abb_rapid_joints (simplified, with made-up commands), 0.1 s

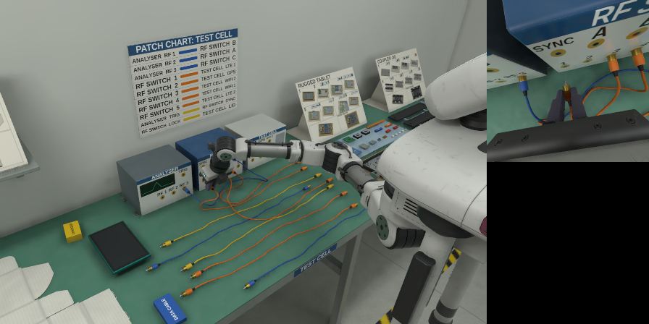R joints 31 86 -86 85 66 -79 55, 900 121 852, 43 0 -90, 1 -100 0, 13. Torso joints 574. Base. Camera -65 755 1666, 66 -54 -52, -62 -78 2
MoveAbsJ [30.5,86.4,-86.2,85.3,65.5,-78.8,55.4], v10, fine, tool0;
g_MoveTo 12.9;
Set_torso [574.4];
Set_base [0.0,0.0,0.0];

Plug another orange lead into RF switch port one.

MoveAbsJ [30.3,85.8,-86.5,84.6,65.1,-78.2,54.9], v30, fine, tool0;
g_MoveTo 0.0;
Set_torso [581.0];
